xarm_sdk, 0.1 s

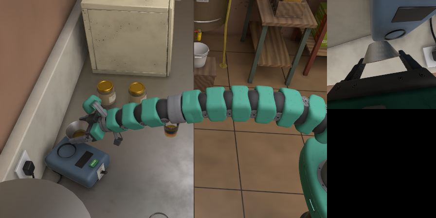R 967 -135 139, 87 -10 -49, 11 99 0, 95. Camera 622 628 1075, 3 -69 -72, -100 -6 2
arm.set_servo_cartesian([966.5, -135.3, 139.3, 179.6, 60.8, 173.2])
arm.set_gripper_position(732)

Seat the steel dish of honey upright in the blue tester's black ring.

arm.set_servo_cartesian([997.3, -107.4, 137.2, 179.4, 61.5, 174.0])
arm.set_gripper_position(656)
